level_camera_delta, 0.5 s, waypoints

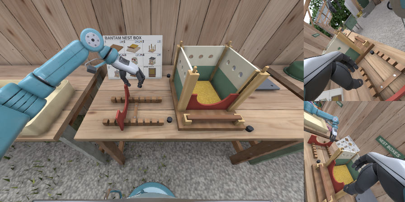R 399 124 200, -14 97 21, -54 -25 80, 58, tips 15 10 124, 23 83 126, 6 83 125. L -86 314 391, 7 99 12, -100 7 2, 33, tips 15 -23 124, 24 -71 125, 7 -71 125. Base. Head 0 48. Camera 495, 0 74 67, 100 0 0

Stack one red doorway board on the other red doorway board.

R500500500500500500501t500500500i500500500m500500500 L435615497487499501501t500501500i500500500m500500500 B500500500
